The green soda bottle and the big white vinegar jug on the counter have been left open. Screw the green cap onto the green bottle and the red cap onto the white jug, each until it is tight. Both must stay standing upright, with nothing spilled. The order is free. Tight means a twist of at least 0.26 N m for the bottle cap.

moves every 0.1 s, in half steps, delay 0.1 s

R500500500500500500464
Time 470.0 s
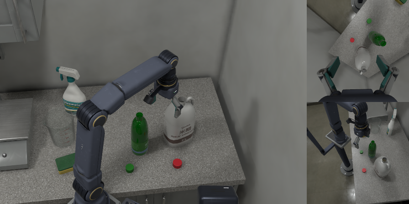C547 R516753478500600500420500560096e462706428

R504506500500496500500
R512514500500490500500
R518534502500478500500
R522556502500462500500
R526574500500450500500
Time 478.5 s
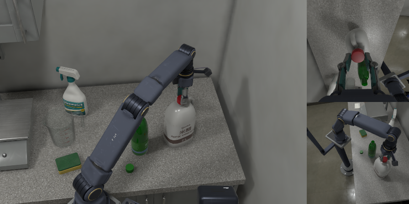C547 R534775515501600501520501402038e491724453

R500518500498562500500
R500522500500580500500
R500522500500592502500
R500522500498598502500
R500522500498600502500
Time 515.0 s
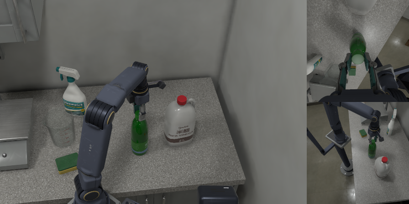C547 R492782497500600499548500412034e467707430

R500510500500520500500
R500512500500538500500
R500516500500560500500
R500520500500580500500
R500520500500592500500
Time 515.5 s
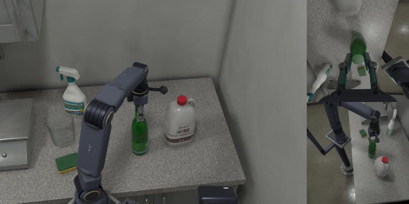C547 R492782497500600500505500400034e466707430

R500520500500598500500
R500520500500600502500
R500520500498600502500
R500522500498600502500
R500522500500600502500
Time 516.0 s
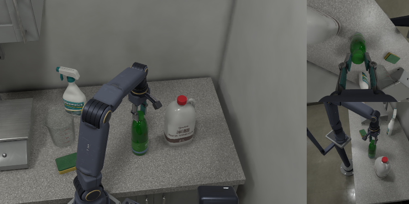C547 R492782497500600501422500437034e464707430

R500522500500600502500
R500522500500600502500
R500522500500600502500
R500522500500600502500
R500522500500600502500
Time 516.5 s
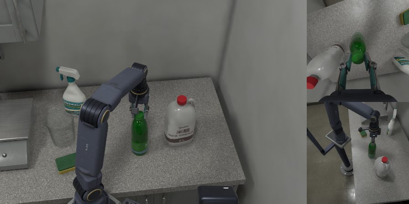C547 R492782497501600501407501536034e463707431

R500522500500600502500
R500522500500600502500
R500522500500600502500
R500522500500600502500
R498522500500600502500
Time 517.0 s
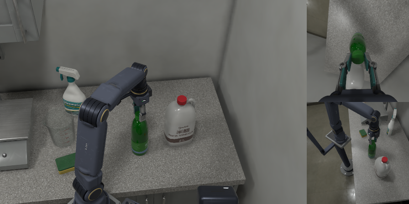C547 R493783497501600500466500594034e462707431

R498522500502602502500
R500522500502602502500
R500522500500600502500
R498522502500600500500
R498522502500594500500
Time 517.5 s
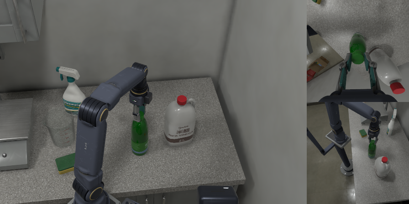C547 R492783497501600499565500576034e462707432

R500522500502582502500
R500524500502570500500
R500522498500558500500
R500522498498544500500
R500524498498532502500
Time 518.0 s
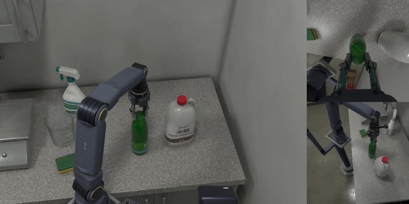C547 R492783498501600500594499535034e461707432

R500524498498522502500
hold
hold
R498512498
R498502498498504502516
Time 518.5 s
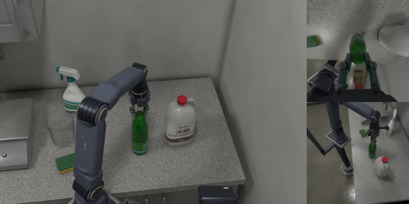C547 R492783498501600500596499527034e461707432

R498496498
R500492498
hold
hold
hold
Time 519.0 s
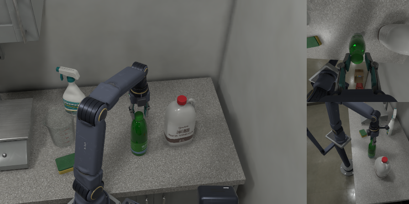C547 R492782497500600500597500526047e461707432

hold
hold
hold
R498482498500498500500
R494464490500496500500
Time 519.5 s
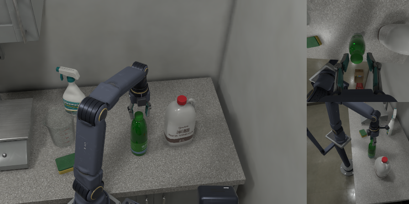C547 R492780497500600500597500526050e461707432

R484448468
R472440446
R464452430
R462470426
R470486442
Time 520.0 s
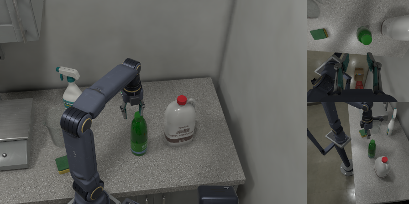C547 R484767481501600500596499527050e448705417

R482494462
R492498480
hold
R500502500
hold
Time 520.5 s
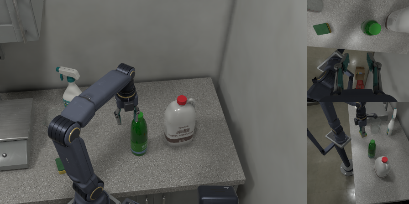C547 R482767477500600500596500527050e445706413

hold
hold
hold
hold
hold
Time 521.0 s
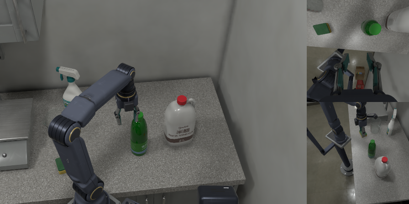C547 R482767477500600500596500527050e445706413

hold
hold
hold
hold
hold
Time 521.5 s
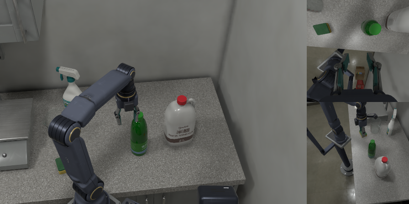C547 R482767477500600500596500527050e445706413

done
